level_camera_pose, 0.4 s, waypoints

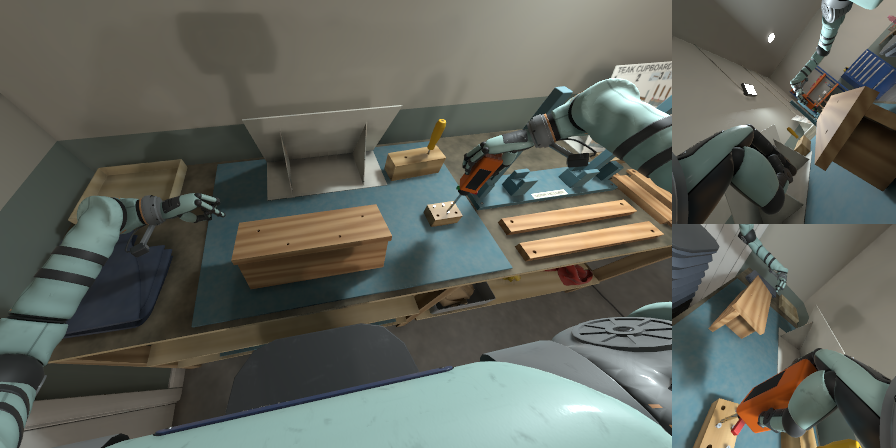R 346 375 406, -8 100 5, -96 -9 25, 35, tips 14 12 104, 17 60 105, 3 59 106. L -277 446 326, 59 77 24, -71 64 -29, 0, tips 18 -37 68, 14 -40 104, 5 -36 63. Base. Head -10 52. Camera 595, 1 83 56, 100 -1 0
R587594351492600505404491525035t500500500i500500500m500500500 L431612331559577524429564471000t500500500i500500500m500500500 B500500500 E500500

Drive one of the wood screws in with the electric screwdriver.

R586592351492600505404491525020t500548479i499470486m501473485 L431611331559577525429564471000t501499501i500499500 B500501500 E501500
